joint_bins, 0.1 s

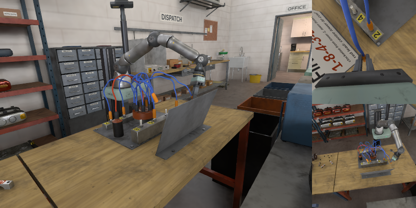R joints -12 55 -4 64 -19 66 147, 695 33 158, -1 -36 -93, -77 60 -22, 10. Torso joints 591. Base. Camera 1258 -888 444, -66 69 -29, 73 68 -5

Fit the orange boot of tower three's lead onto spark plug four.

131 130 125 123 128 143 124 0 128 128 128 128
